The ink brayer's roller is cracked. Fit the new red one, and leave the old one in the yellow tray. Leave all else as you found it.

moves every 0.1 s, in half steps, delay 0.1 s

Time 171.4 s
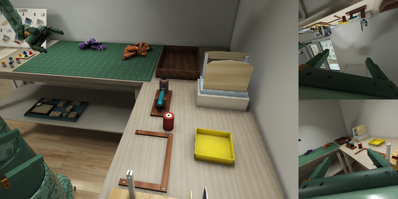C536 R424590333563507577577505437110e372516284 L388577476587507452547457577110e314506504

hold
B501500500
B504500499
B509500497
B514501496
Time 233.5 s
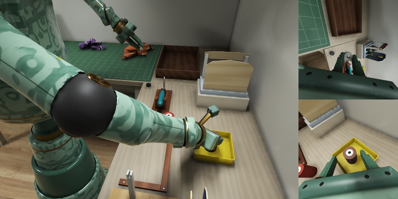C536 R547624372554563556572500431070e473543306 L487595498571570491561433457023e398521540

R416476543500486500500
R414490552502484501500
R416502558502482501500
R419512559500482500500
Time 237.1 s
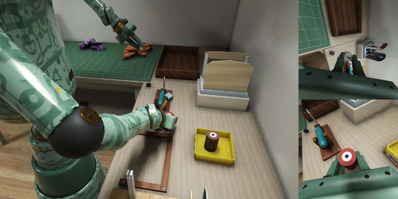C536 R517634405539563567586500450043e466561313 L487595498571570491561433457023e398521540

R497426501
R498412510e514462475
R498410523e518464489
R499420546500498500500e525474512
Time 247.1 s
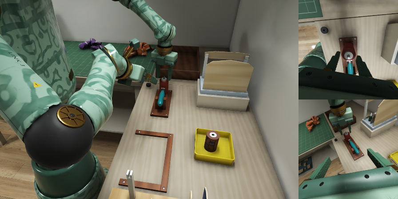C536 R490591412536563568588500453110e465552302 L514617460500600500588500453048e461525498

L453462558
L440484576e454472576
L437512579e454488565
L442538568e455512554
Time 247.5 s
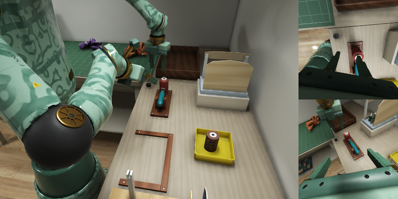C536 R489591412536563568588500453110e465552302 L503611474501600500588499453048e452519513

L457562550e470532530
L475586530
L490584513
L496564503
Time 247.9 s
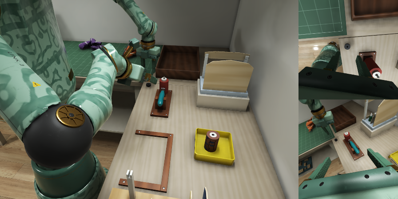C536 R489591412536563568588500453110e465552302 L495626483500600500588500453048e448528515

L500536500
hold
L500502500
hold
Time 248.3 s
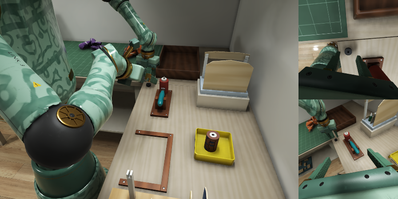C536 R489591412536563568588500453110e465552302 L495633483500600500588500453048e449531514

hold
L498506499
L498516499
L498528499
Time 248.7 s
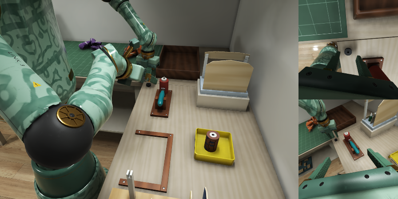C536 R489591412536563568588500453110e465552302 L495634483500600500588500453048e449533513

L498534499
L500532500
L500524500
L498516499
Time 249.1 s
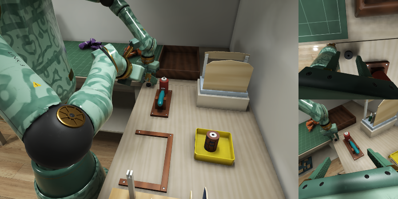C536 R489591412536563568588500453110e465552302 L495641483500600500588500453048e449538511

L500508500
hold
hold
L500500500500498500471
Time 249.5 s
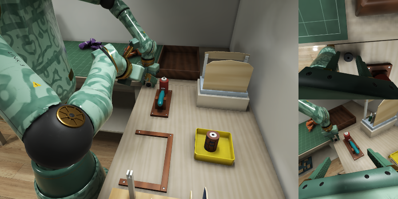C536 R489591412536563568588500453110e465552302 L495643483500600500588500453048e449538510

hold
hold
L498498499
hold
L499498502500500500492
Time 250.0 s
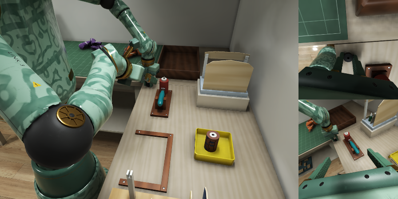C536 R489591412536563568588500453110e465552302 L495643483500600500589500454026e449538510

hold
L500500500
hold
L498498499
L498488499
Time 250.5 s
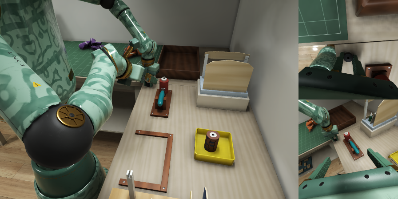C536 R489591412536563568588500453110e465552302 L495643483500600500589500454026e449538510

L500476500
L500450500
L500424500e498444523
L498408499
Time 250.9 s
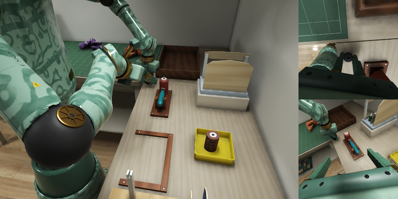C536 R490591412536563568588500453110e465552302 L495635483500600500589500454026e449531514

L503404495
L512408484
L523418469
L539440450
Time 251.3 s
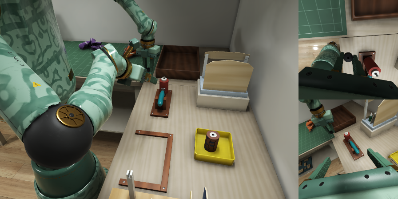C536 R489591412536563568588500453110e465552302 L497615481500600500589499454026e448519516

L552464436
L560484429
L559498430
L546512444
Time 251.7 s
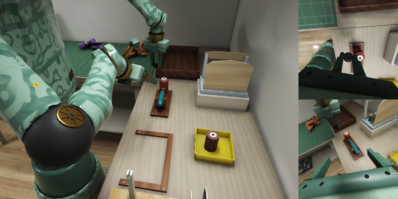C536 R490591412536563568588500453110e465552302 L508609467499600500589501454026e459519503

L529522461
L516522481
L504516495
hold
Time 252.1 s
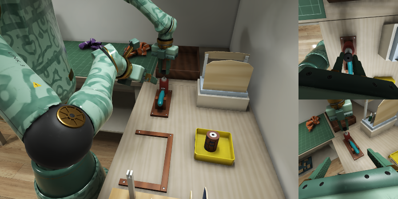C536 R489591412536563568588500453110e465552302 L514613460500600500589500454026e462524496

L497502501
hold
hold
hold
L498504499
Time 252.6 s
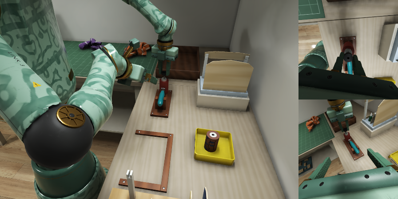C536 R489591412536563568588500453110e465552302 L514613460500600500589500454026e462524496

L498506499
L498508499
L500508500
L500508500
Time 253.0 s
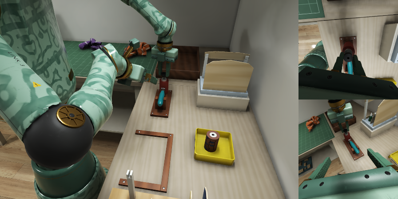C536 R489591412536563568588500453110e465552302 L514615460500600500589500454026e462525496

L499506502
L500500500
hold
L500500500
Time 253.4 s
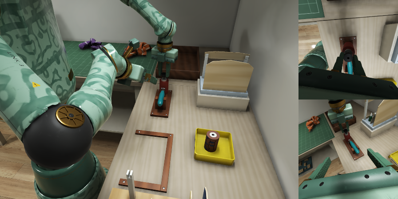C536 R489591412536563568588500453110e465552302 L514615460500600500589500454026e462525496

hold
hold
hold
L499498502
L499494502
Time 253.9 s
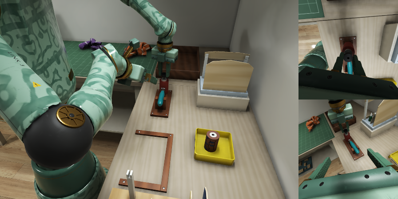C536 R489591412536563568588500453110e465552302 L514615460500600500589500454026e462525496

L498492499
L498494499
hold
L500498500
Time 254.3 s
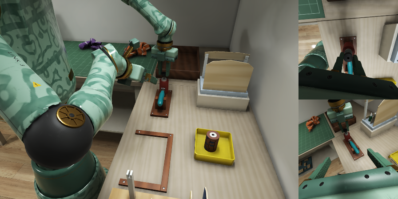C536 R490591412536563568588500453110e465552302 L514614460500600500589500454026e462524496

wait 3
L500502500
L500504500
L500506500
L498508499
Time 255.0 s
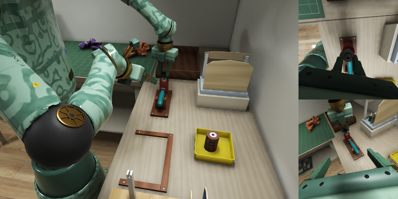C536 R489591412536563568588500453110e465552302 L514615460500600500589500454026e462525496

L498508499
L497508501
L500510500
L500506500
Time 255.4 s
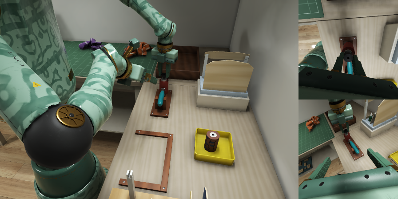C536 R489591412536563568588500453110e465552302 L514617460500600500589500454026e462526495

hold
hold
L498498499500524500500
L498498499500550500500
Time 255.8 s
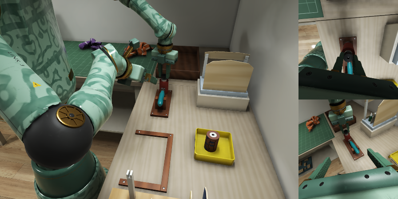C536 R489591412536563568588500453110e465552302 L514617460500600500588500452026e462527496

L500500500500576500500
L500500500500596500500
L497500501500606500500
L497500501501608498500e498508504
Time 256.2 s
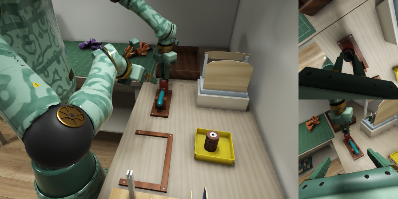C536 R489591412536563568588500453110e465552302 L514617460500600500543500410026e460530497

L500500500501608498500
L500500500500608500500
L500500500500608500500
L500500500500608500500
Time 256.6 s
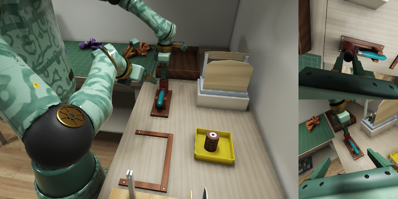C536 R489591412536563568588500453110e465552302 L514617460500600500463500407026e460533497

L500500500500608500500
L498500499500608500500e497504501
L498500499498610499500
L498500499498610499500
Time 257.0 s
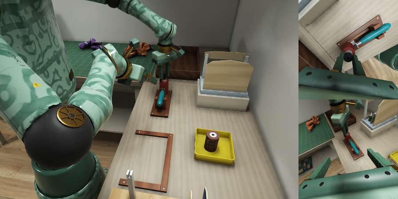C536 R489591412536563568588500453110e465552302 L514617460500600500411500454026e459534497

L498500499500608500500
L498500499500608500500
L500500500500608500500
L500500500500608500500e497506501
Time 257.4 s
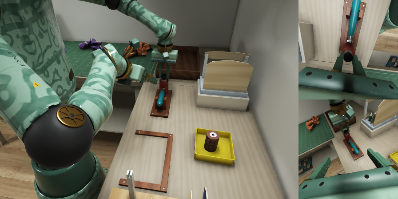C536 R490591412536563568588500453110e465552302 L514617460500600500410500544026e458538498

L498500499500608500500
L498500499500608500500
L498500499500608500500
L500500500500608500500
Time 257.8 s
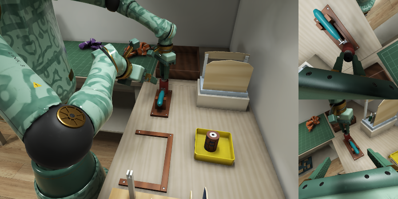C536 R489591412536563568588500453110e465552302 L514617460500600501471499596026e457540498

L500500500500608500500e497504501
L498500499500606500500
L498500499500586500500
L500500500500560500500
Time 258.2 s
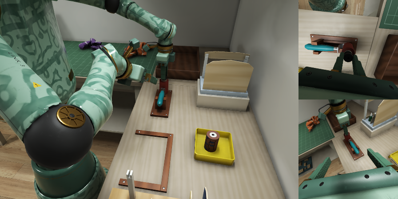C536 R489591412536563568588500453110e465552302 L514617460500600501548499588026e457541498

L499500502499532502500
L497500501500512500500
L498498499500502500500
hold
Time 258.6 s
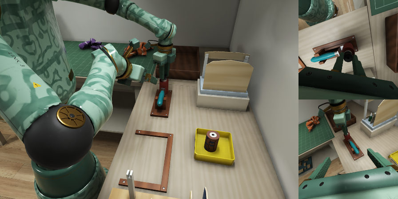C536 R490591412536563568588500453110e465552302 L514617460500600501565499576026e456541498

L500500500
hold
L500500500500500500510
L500500500500500500509
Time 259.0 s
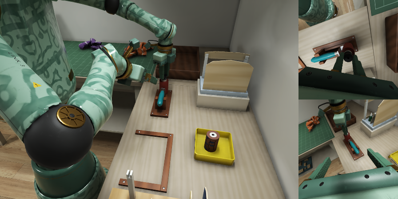C536 R489591412536563568588500453110e465552302 L514617460500600500565500576031e456541498

L498498499498494499500
L498498499498468499500
L499498502500436500500
L500498500500412500500
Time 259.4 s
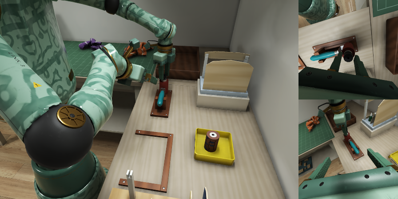C536 R489591412536563568588500453110e465552302 L514617460500600500551500586035e456541498

L500500500500398500500e505488498
L498500499500392500500
L500498500500390500500
L498500499500390500500
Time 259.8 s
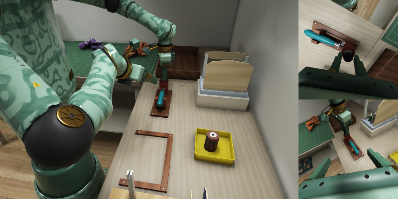C536 R490591412536563568588500453110e465552302 L514617460500600500477500597035e457539498

L498500499500390500500
L498498499499390502500e505486498
L500498500499390502500
L500498500500390500500
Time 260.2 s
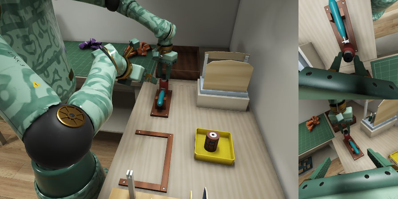C536 R489591412536563568588500453110e465552302 L514617460500600500412500548035e458537498

L497500501500390500500
L499498502500390500500
L500498500500390500500e505484498
L500500500500390500500
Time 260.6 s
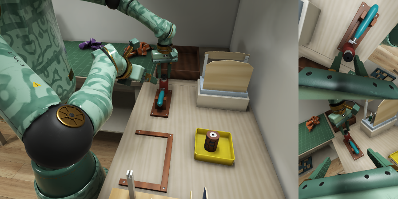C536 R489591412536563568588500453110e465552302 L514617460500600500406500466035e459535498

L499500497499390502500
L498498499499390502500
L499498502500390500500e505484498
L500498500500390500500
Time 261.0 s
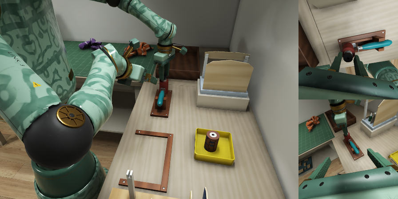C536 R489591412536563568588500453110e465552302 L514617460500600500462500408035e460532497

L500498500500390500500
L498500499500392500500
L498500499500390500500e504484495
L500500500500390500500
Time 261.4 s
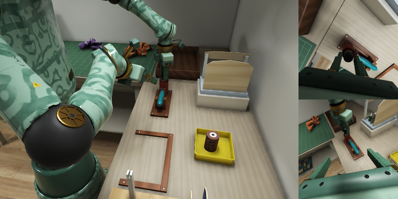C536 R489591412536563568588500453110e465552302 L514618460500600500543500410035e461529496

L500498500500390500500
L498498499500390500500
L497500501500392500500e505478494
L499498502500404500500
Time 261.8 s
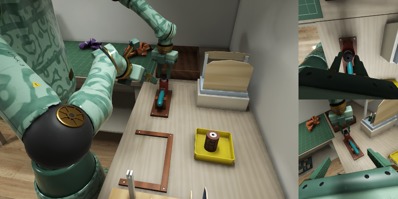C536 R490591412536563568588500453110e465552302 L514618460500600500596500471035e462526495

L500498500500422500500
L500500500500456500500
L500500500500486500500
hold
